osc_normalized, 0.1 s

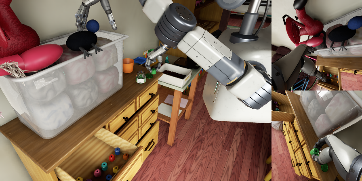R 309 -359 280, -1 2 -100, 99 15 -1, 21, tips 15 29 124, 24 64 125, 6 64 125, -10 43 56, -22 41 51. L 529 -53 602, 0 0 -100, -100 0 0, 96, tips 15 12 123, 21 -106 124, 4 -106 125, -13 -107 122, -28 -104 102. Camera 345 601 771, 6 -83 -56, -100 -7 0

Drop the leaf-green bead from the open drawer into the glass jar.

[0.067, -0.125, 0.022, 0.000, 0.000, 0.000, 0.88, 0.000, 0.000, 0.000, 0.000, 0.000, 0.000, 0.000, 0.000, 0.000, 0.000, 0.000, 0.000, 0.000, 0.000, 0.000, 0.000, 0.000, 0.000, 0.000, 0.000, 0.000, -1.00, 0.000, 0.000, 0.000, 0.000, 0.000, 0.000, 0.000, 0.000, 0.000, 0.000, 0.000, 0.000, 0.000, 0.000, 0.000]
